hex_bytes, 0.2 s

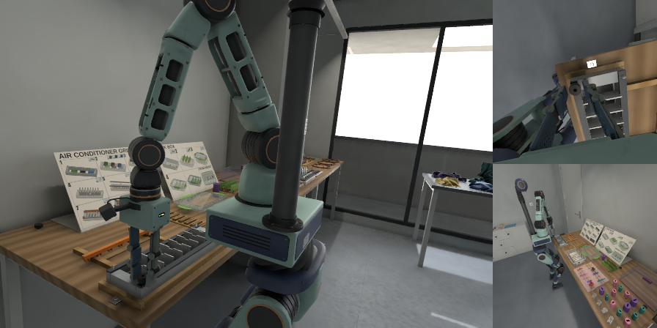R -207 375 577, 0 100 0, -90 0 43, 36. Base. Camera 1211, 1 17 98, 100 -8 0

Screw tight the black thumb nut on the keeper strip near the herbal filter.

8008008008048032A9BDE800800800
